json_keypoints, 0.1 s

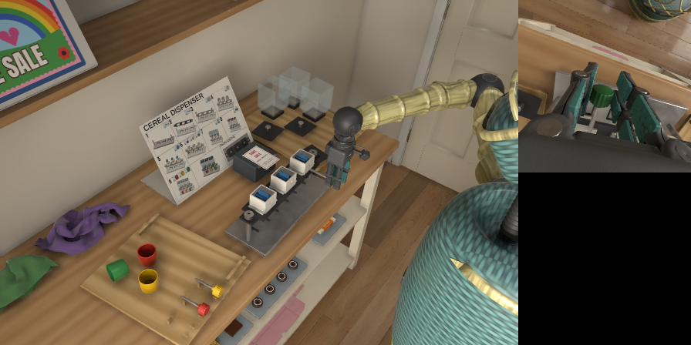R 546 -303 157, 1 1 -100, -2 100 1, 30. Base. Camera 94 795 1229, 42 -61 -67, -81 -59 3
{"arm": {"points": [545.6, -303.4, 276.8, 546.7, -327.6, 156.7, 545.9, -277.8, 156.9]}, "base": [0.0, 0.0, 0.000]}

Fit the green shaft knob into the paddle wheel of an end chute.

{"arm": {"points": [553.2, -324.6, 277.1, 553.8, -334.8, 157.1, 553.6, -314.3, 157.2]}, "base": [0.0, 0.0, -0.001]}
